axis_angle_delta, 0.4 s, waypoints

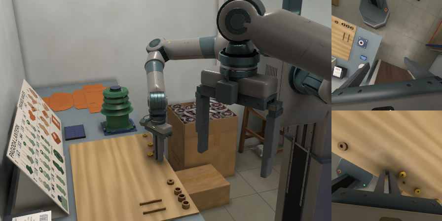R 447 -258 28, 0 0 -100, 42 -91 0, 12. L 478 478 438, 0 0 -100, -54 84 0, 128. Base. Camera 748 1001 770, -24 -90 -38, -96 27 -2

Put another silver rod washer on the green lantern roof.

right position: 0.0 0.0 0.8; gripper: 0.8
left position: 0.0 0.0 0.0
base: 0.0 0.0 0.0
